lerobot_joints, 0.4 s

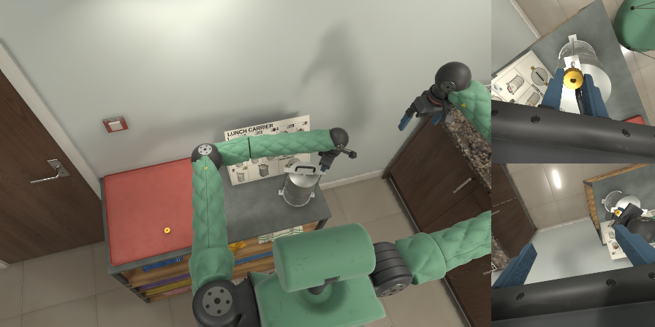R joints 169 82 -131 121 -62 116 -138, 474 -510 694, 0 0 -100, 0 100 0, 110. L joints 81 -2 -89 95 81 -92 145, 588 -321 290, 0 0 -100, -74 67 0, 25. Torso joints 876. Base. Camera -71 227 1611, 49 -14 -86, -23 -97 3
{"right_j1.pos": 169.0, "right_j2.pos": 81.8, "right_j3.pos": -131.5, "right_j4.pos": 121.5, "right_j5.pos": -61.8, "right_j6.pos": 116.0, "right_j7.pos": -137.7, "right_grip.pos": 100, "left_j1.pos": 80.6, "left_j2.pos": -2.0, "left_j3.pos": -88.6, "left_j4.pos": 95.2, "left_j5.pos": 80.5, "left_j6.pos": -92.4, "left_j7.pos": 144.5, "left_grip.pos": 23, "t1.pos": 875.7, "forward.pos": 0.0, "left.pos": 0.0, "turn_left.pos": 0.0}

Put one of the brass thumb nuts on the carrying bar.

{"right_j1.pos": 169.0, "right_j2.pos": 81.9, "right_j3.pos": -131.5, "right_j4.pos": 121.5, "right_j5.pos": -61.8, "right_j6.pos": 116.0, "right_j7.pos": -137.7, "right_grip.pos": 100, "left_j1.pos": 80.0, "left_j2.pos": -2.1, "left_j3.pos": -89.1, "left_j4.pos": 95.0, "left_j5.pos": 79.8, "left_j6.pos": -91.9, "left_j7.pos": 144.4, "left_grip.pos": 0, "t1.pos": 875.8, "forward.pos": 0.0, "left.pos": 0.0, "turn_left.pos": 0.0}
